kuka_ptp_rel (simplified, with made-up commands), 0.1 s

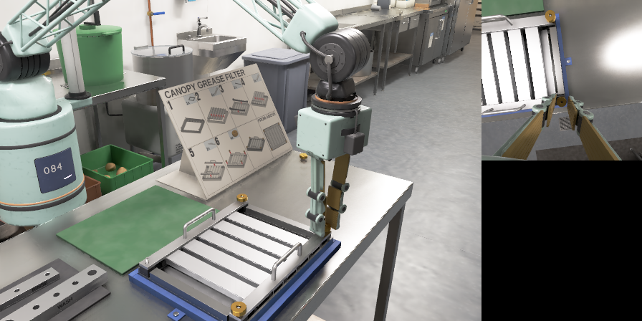R joints -5 58 64 0 58 -160, 1023 84 940, 0 0 -100, 26 96 0, 32. Torso joints 153. Base. Camera 1357 -640 1422, -56 73 -41, 79 61 0

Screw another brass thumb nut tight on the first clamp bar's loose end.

PTP_REL {A1 0.00, A2 0.00, A3 0.01, A4 0.00, A5 -0.01, A6 0.26}
GRIP(15.9)
